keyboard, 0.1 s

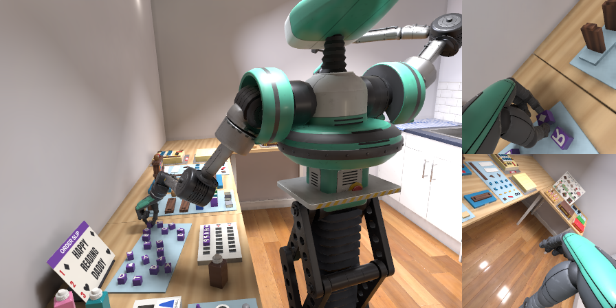R 381 80 1284, 0 100 0, -30 0 95, 96, tips 15 -12 123, 21 106 124, 4 106 125, -13 107 122, -28 104 102. L -373 568 1121, 0 100 0, 98 0 -19, 7, tips 15 -30 124, 16 -60 125, 6 -44 72, -10 -40 63, -21 -40 57. Base. Camera 606, -1 25 97, 100 5 0

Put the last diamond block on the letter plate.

L> d6 r8 s4 e2 l1 x7 middle 0 0 -1
